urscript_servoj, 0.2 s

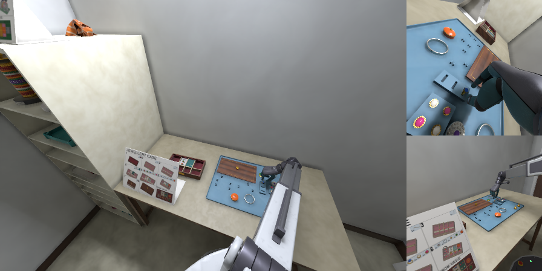R joints 52 74 199 35 -89 -115, 501 -411 58, 0 0 -100, 53 85 0, 5, tips 15 31 122, 15 64 123, 6 36 86, -9 31 79, -18 32 70. Torso joints 703. Base. Camera 37 150 934, 76 -17 -63, -22 -98 0
servoj([0.9017, 1.2947, 0.199, 0.6047, -1.5469, -2.0103])
rq_move(243)
set_thumb([0.015, 0.031, 0.122])
set_index([0.015, 0.064, 0.123])
set_middle([0.006, 0.036, 0.086])
set_ring([-0.009, 0.031, 0.079])
set_little([-0.018, 0.032, 0.070])
set_torso([0.703])
set_base([0.000, 0.000, 0.0000])

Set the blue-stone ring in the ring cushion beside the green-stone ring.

servoj([0.8997, 1.2781, 0.195, 0.6000, -1.5267, -2.0198])
rq_move(242)
set_middle([0.006, 0.037, 0.086])
set_ring([-0.009, 0.031, 0.078])
set_little([-0.018, 0.032, 0.071])
set_base([0.000, 0.000, -0.0001])
